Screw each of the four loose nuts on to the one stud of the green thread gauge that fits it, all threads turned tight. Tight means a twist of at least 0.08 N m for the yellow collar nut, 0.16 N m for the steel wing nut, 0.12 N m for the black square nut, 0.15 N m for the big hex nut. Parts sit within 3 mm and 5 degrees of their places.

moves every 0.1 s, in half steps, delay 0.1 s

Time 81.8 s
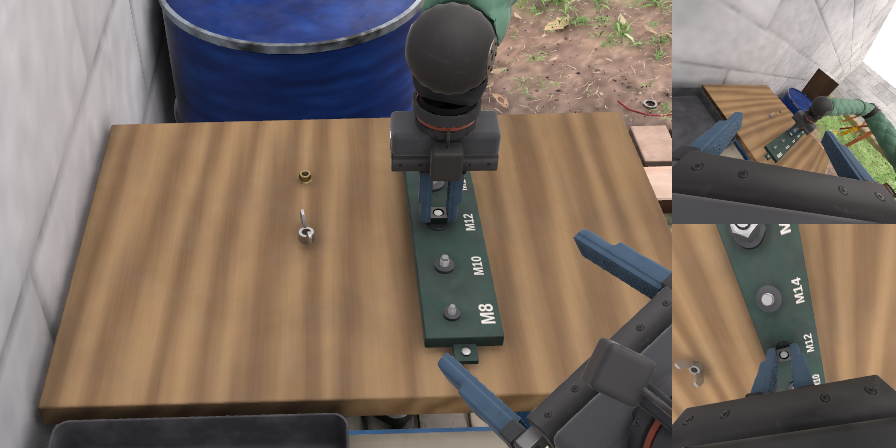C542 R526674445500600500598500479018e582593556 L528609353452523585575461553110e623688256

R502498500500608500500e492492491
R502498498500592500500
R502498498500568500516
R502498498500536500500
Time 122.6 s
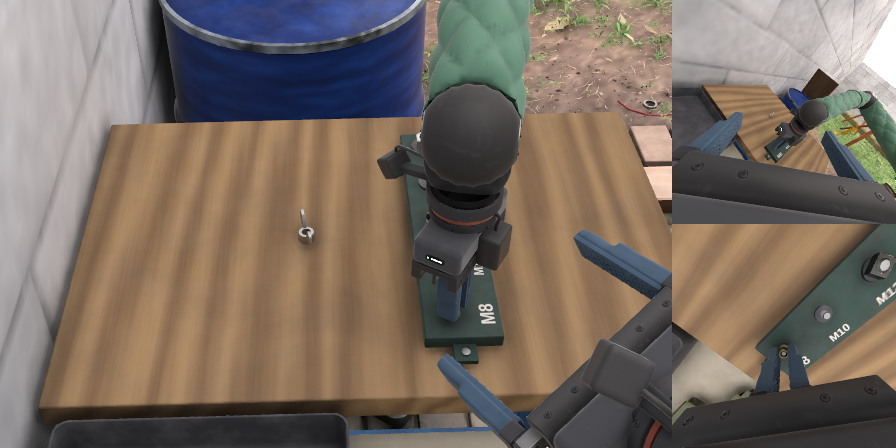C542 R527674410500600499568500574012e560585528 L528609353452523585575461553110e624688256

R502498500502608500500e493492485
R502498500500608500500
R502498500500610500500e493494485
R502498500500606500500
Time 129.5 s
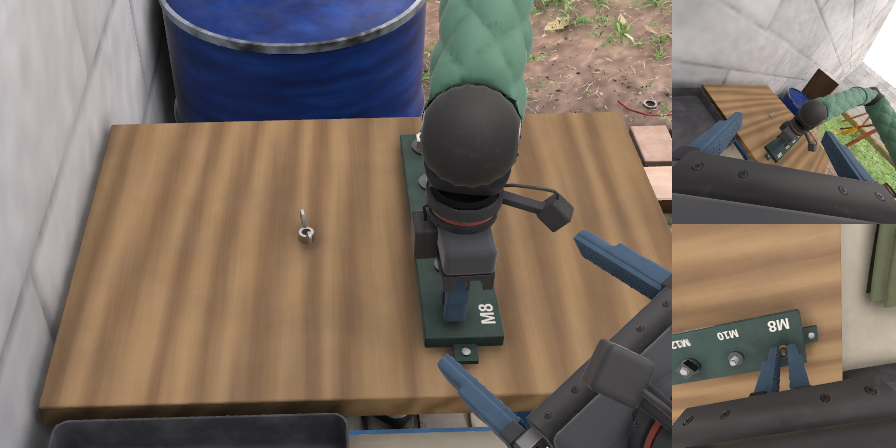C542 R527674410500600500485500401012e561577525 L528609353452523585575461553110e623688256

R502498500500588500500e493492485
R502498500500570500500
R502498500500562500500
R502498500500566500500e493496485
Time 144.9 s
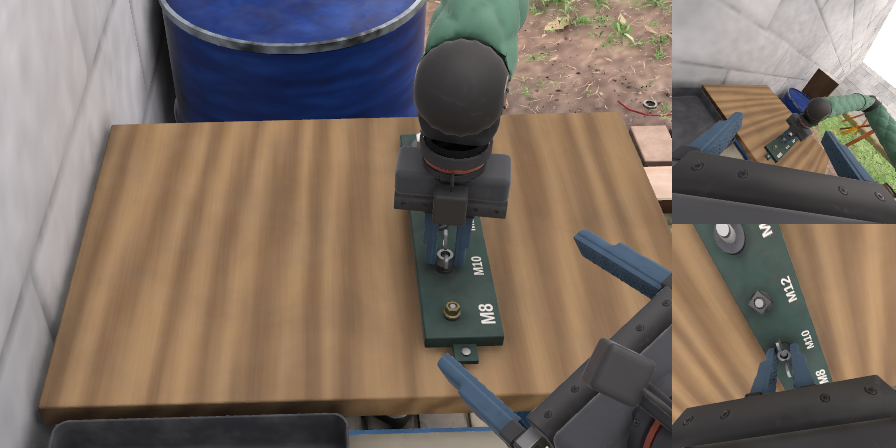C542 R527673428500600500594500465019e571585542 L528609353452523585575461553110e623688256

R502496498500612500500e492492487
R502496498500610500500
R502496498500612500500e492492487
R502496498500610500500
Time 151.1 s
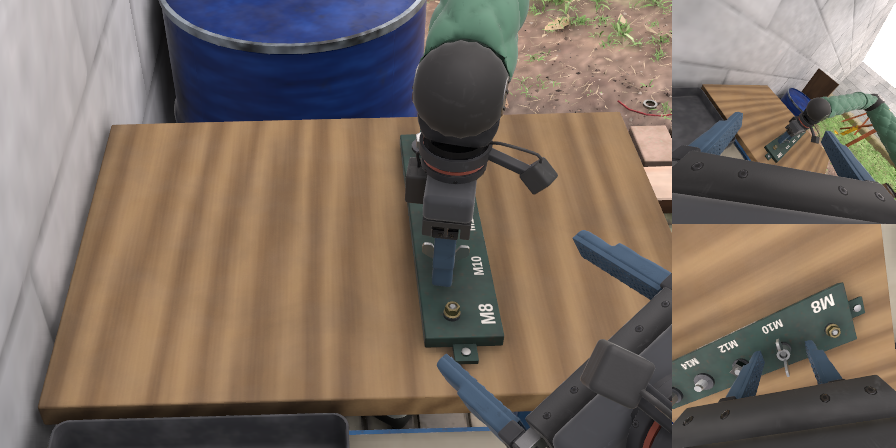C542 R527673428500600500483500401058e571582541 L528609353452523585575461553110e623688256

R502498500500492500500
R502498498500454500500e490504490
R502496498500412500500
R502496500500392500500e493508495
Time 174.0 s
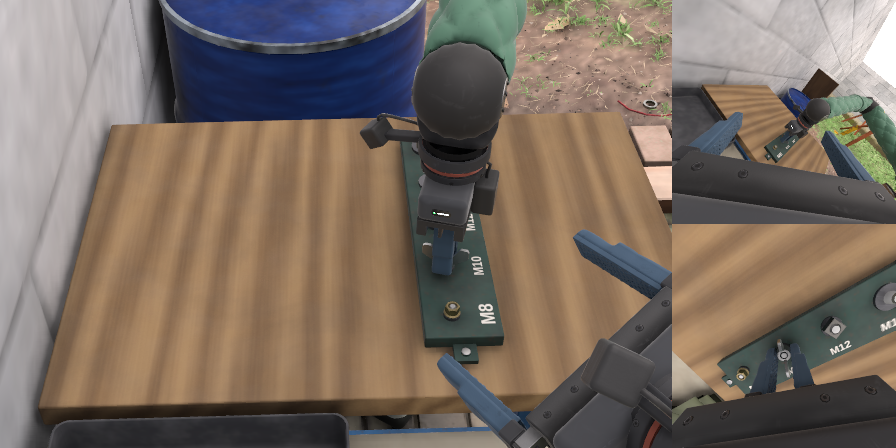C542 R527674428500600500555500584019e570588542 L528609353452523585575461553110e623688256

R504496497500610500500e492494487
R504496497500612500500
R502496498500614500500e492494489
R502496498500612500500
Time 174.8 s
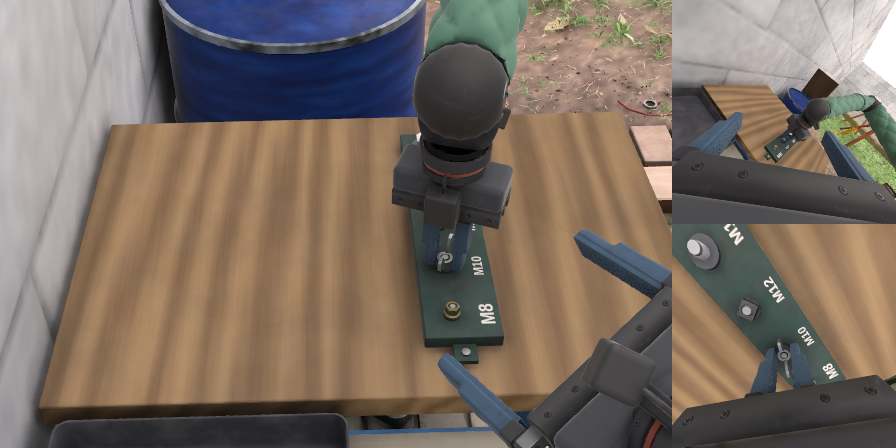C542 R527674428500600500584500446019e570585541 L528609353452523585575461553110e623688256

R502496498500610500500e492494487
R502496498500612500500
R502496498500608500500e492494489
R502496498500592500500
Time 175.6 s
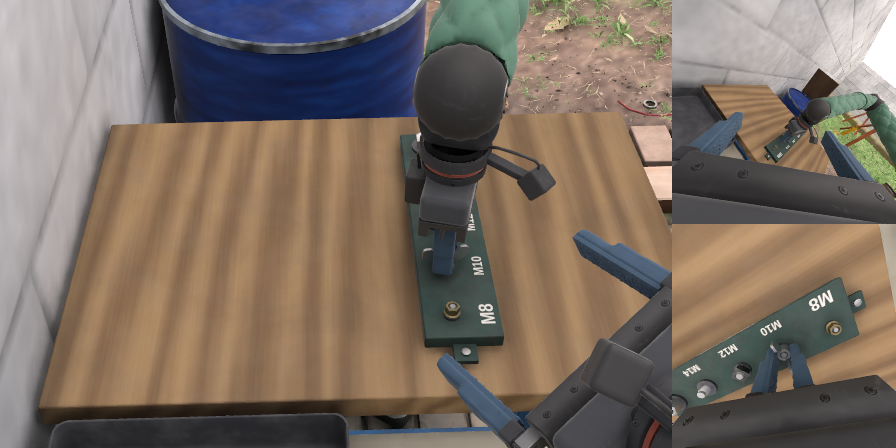C542 R527674428500600500459500409018e570582540 L528609353452523585575461553110e624688256

R502496498500550500500
R502496498500538500500e492496489
R502496498500526500500
R502496498500514500500
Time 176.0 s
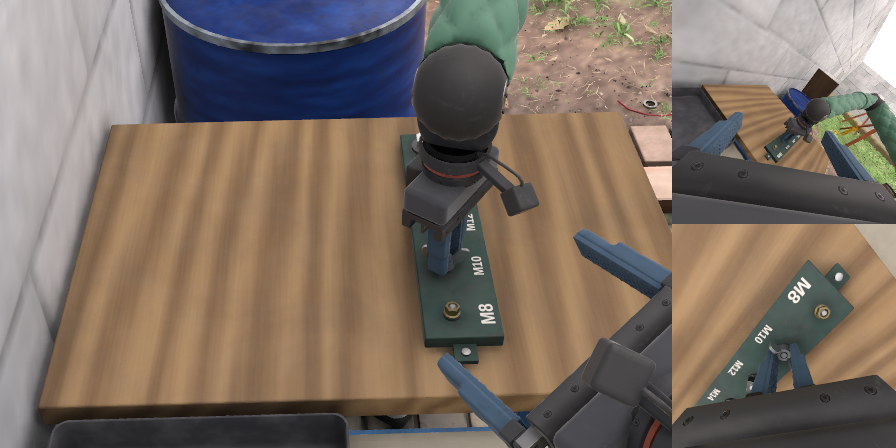C542 R527674428500600500439500420018e570581540 L528609353452523585575461553110e623688256

hold
hold
R502496500500502502518
hold
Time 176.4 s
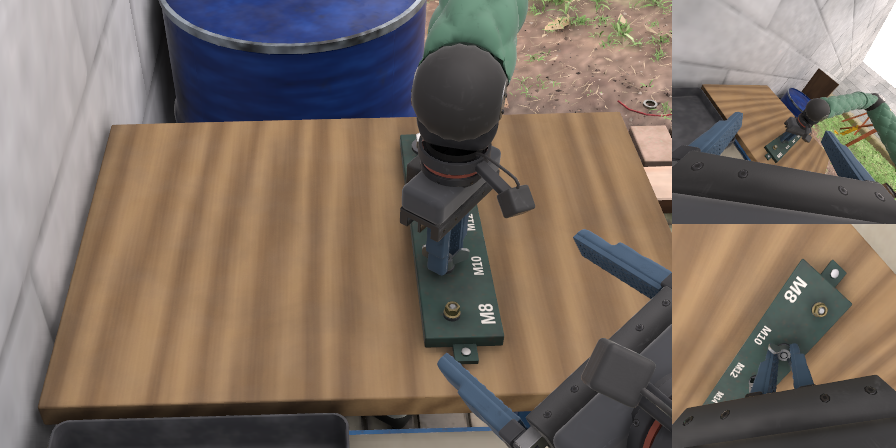C542 R527674428500600500438500422018e570581540 L528609353452523585575461553110e623688256

hold
hold
R504488499
R504470497
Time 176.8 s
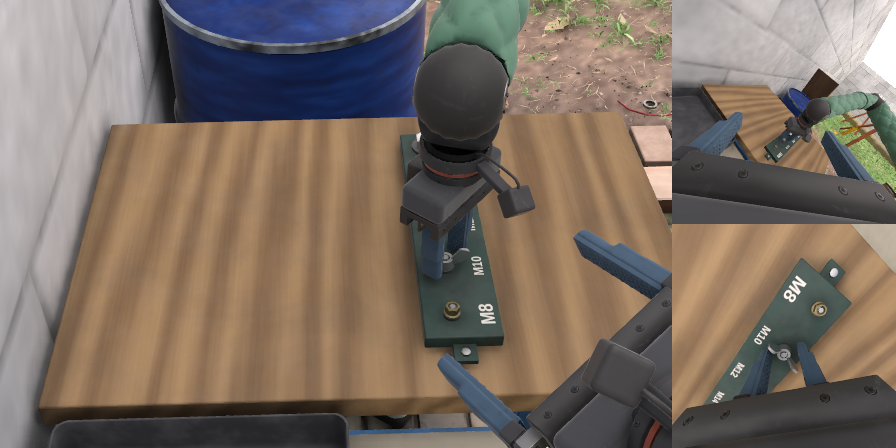C542 R527674428500600500437500422036e571581540 L528609353452523585575461553110e623688256

R506446499498500502500
R510424500497500507500e516476509
R523416504497500515500e527470517
R542418507498500521500
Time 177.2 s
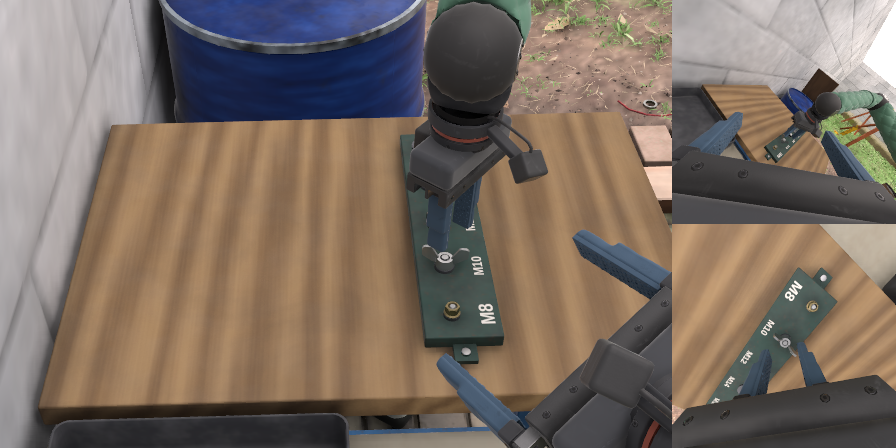C542 R529660428494600498437495422036e576576544 L528609353452523585575461553110e623688256

R557428510496500525500
R569436512495500529500
R571448512495500529500
R567458511494500525500e538500534
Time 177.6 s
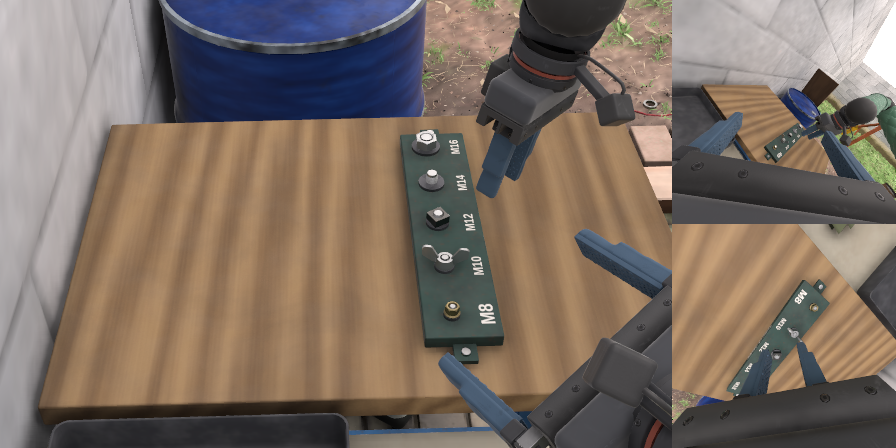C542 R542646431474596495440479423036e587575555 L528609353452523585575461553110e623688256

R554468509495500519500
R540476505498500513500
R523486502499500506500
hold
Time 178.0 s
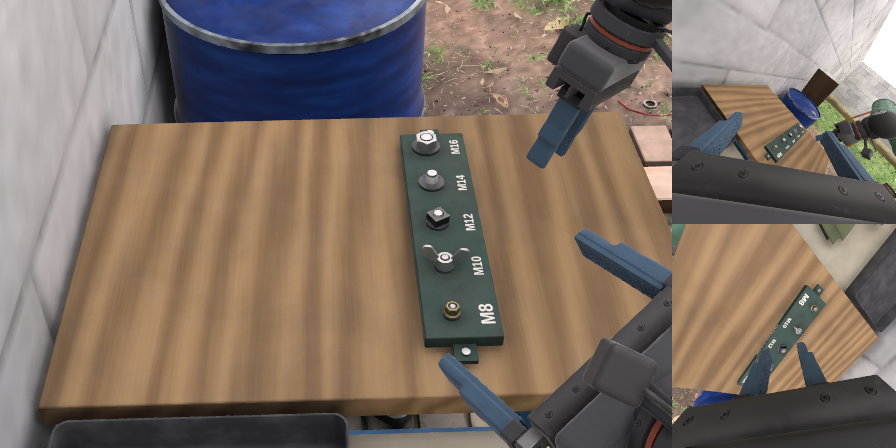C542 R551641432463593492443471423036e593575559 L528609353452523585575461553110e624688256

R504496499
hold
hold
hold
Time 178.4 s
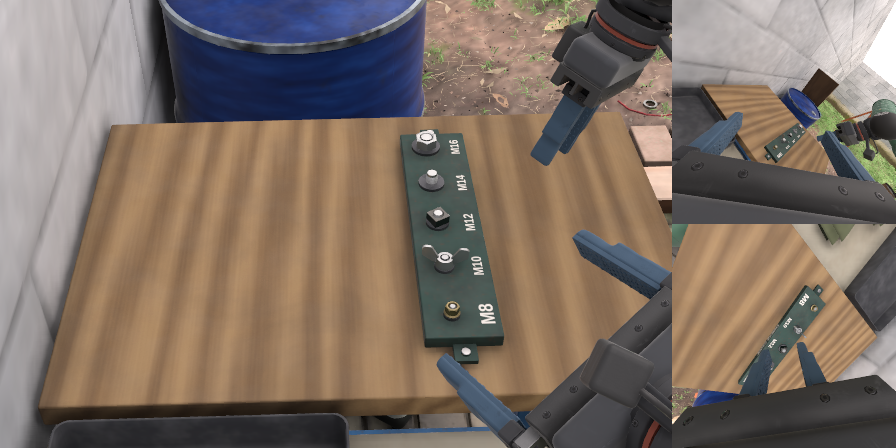C542 R551641433464593492442471423036e593575560 L528609353452523585575461553110e623688256

hold
hold
hold
hold
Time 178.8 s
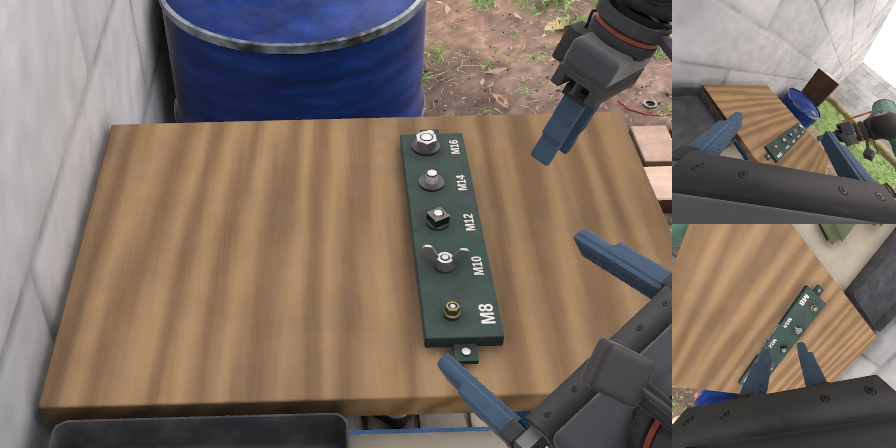C542 R551641433464593492442471423036e593575560 L528609353452523585575461553110e623688256

done
